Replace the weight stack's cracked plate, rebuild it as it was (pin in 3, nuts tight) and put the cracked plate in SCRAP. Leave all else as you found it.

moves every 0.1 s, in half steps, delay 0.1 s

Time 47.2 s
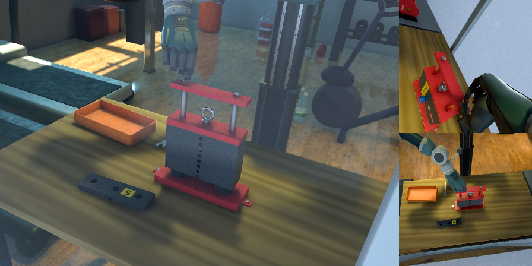C529 R496579447499600500519501402001t518534606i518558608m507543566r491540559l479540553e448491530

R503498501
R501498502500502500500m500501499r499501499l500501499
R490494504500512500500e495514518
R476494503500524500500e490530530
R454502503500544500500m500501499r500501499e487548536
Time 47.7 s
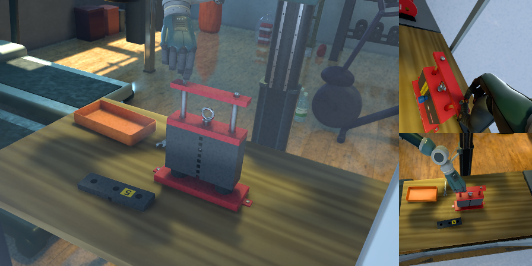C529 R495578447499600500516501401001t518534606i518558608m507544563r490541557l478541551e448492531

R436516503500564500500e492548524
R423532501501584502500
R419544499499598503500
R420554496498606501500
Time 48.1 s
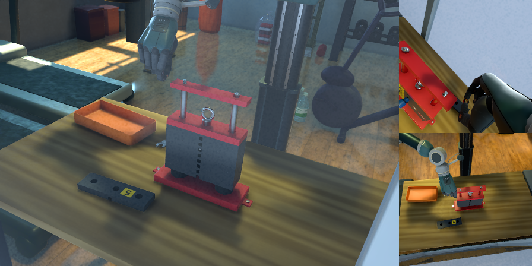C529 R482582447500600501472501404002t518534606i518558608m506545562r490542556l478541551e446501535

R424560496498608501500
R430566497501608502500e518538427
R437570497501608502500
R444574497501608502500
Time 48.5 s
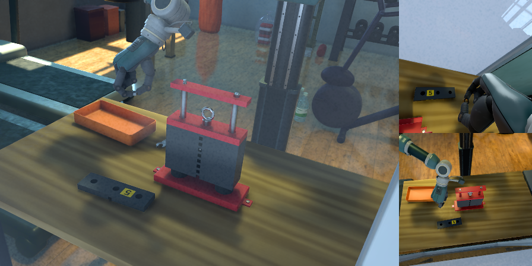C529 R465594447500600500412501452002t518534606i518558608m506545562r490542556l478541551e448510524

R451580498501608502500
R460586497501602502500
R473594498501596502500
R488604500499578503500
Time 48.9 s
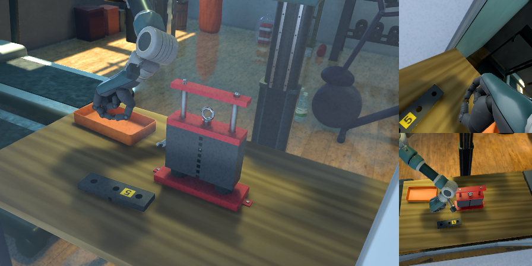C529 R454612446500600501404500528002t518534606i518558608m506545562r490542556l478541551e456523508

R501614502498558501500
R507614503498532501500
R508606502498512501500
R506584501
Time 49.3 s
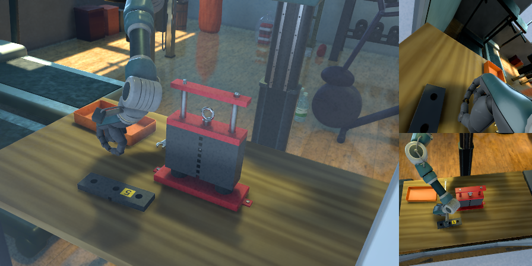C529 R453635446500600500425500567002t518534606i518558608m506545562r490542556l478541551e470540498

R504562502
R501540502
R501524502
hold
